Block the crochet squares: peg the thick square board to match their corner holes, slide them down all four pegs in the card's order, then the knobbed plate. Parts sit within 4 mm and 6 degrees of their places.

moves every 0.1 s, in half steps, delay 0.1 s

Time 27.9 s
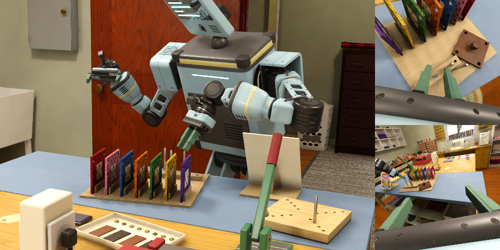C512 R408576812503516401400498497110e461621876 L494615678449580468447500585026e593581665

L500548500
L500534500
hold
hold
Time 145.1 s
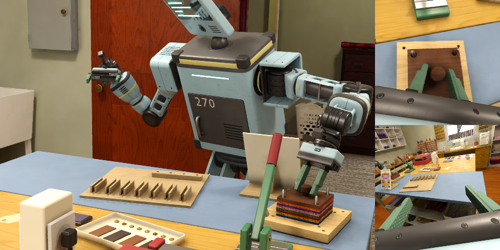C512 R408576812503516401400499497110e460622876 L577618590457582461433500574046e635569680

L501490502
L503470503
L509446507
L517424515
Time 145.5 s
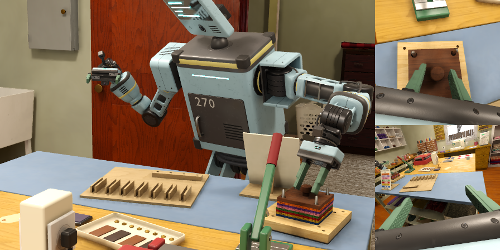C512 R408576812503516401400499497110e460622876 L577613590457582461433500574046e637567680

L528420526
L542426539
L554438547
L558442552
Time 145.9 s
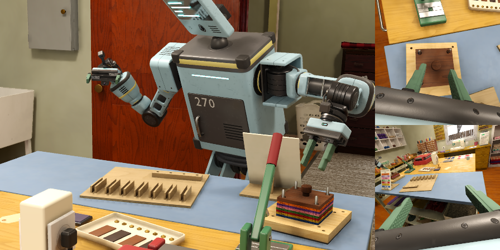C512 R408576812503516401400499497110e460622876 L585597597458582461433501574046e645563687

L551452546
L540464536
L524478523
L510490509
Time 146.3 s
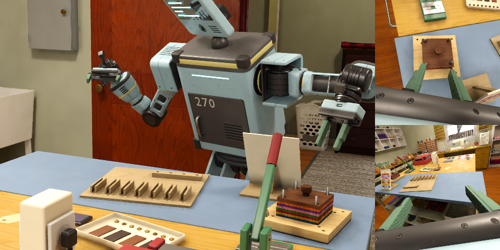C512 R408576812503516401400499497110e460622876 L595588606458582461433501574046e651561695

L501498502
hold
hold
hold
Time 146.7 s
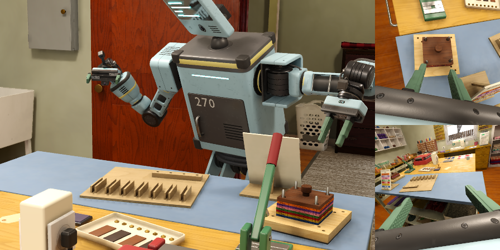C512 R408576812503516401400499497110e460622876 L596587607457582461433500574046e651561695

hold
hold
hold
hold
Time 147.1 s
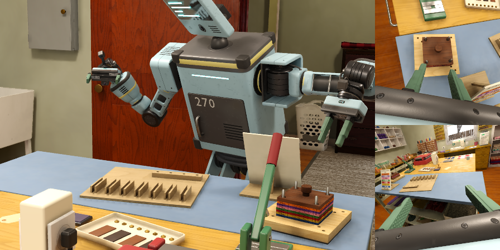C512 R408576812503516401400499497110e460622876 L596587607457582461433500574046e651561695

hold
hold
hold
hold
